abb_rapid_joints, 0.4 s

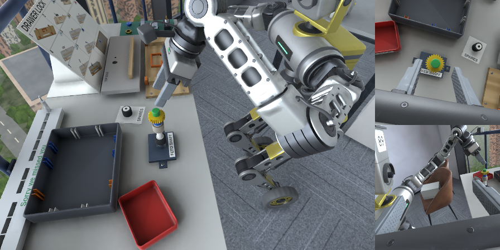R joints 65 45 -2 98 -41 89 -19, 343 -207 334, -10 99 -7, 99 10 -4, 110. L joints 108 42 -68 86 -100 104 43, 534 238 218, 48 1 -88, 3 -100 0, 50. Torso joints 242. Base. Camera 520 637 564, -8 -64 -76, -99 14 -1
T_ROB_R: MoveAbsJ [65.2,45.2,-2.0,97.6,-41.0,89.1,-19.1], vmax, fine, tool0;
T_ROB_R: g_MoveTo 110.0;
T_ROB_L: MoveAbsJ [108.0,41.9,-68.1,86.2,-99.8,104.4,43.3], vmax, fine, tool0;
T_ROB_L: g_MoveTo 49.7;
Set_torso [242.1];
Set_base [0.0,0.0,0.0];

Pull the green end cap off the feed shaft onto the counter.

T_ROB_L: MoveAbsJ [105.9,41.9,-73.2,84.0,-97.9,100.8,42.2], vmax, fine, tool0;
T_ROB_L: g_MoveTo 39.5;
Set_base [-0.3,0.0,0.0];
